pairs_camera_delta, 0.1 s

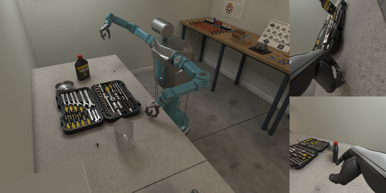R -358 -548 1938, 31 95 2, -86 29 -42, 21, tips 15 22 124, 15 72 125, 6 44 74. L 43 144 1437, -9 93 36, 94 20 -27, 1, tips 18 -34 106, 19 -56 108, 6 -44 65. Base. Camera 1807, 1 -82 -57

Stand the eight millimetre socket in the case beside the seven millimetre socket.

R: position x=+0 y=+0 z=+0 grip=-1 thumb thumb_x=+0 thumb_y=+0 thumb_z=+0 index index_x=+0 index_y=-1 index_z=+0 middle middle_x=+0 middle_y=+0 middle_z=+0 | L: position x=+0 y=-9 z=-6 grip=-1 thumb thumb_x=+0 thumb_y=-4 thumb_z=-2 index index_x=+1 index_y=+3 index_z=-2 middle middle_x=+0 middle_y=+0 middle_z=-1 | base forward=+0 left=+0 turn_left=+0.0
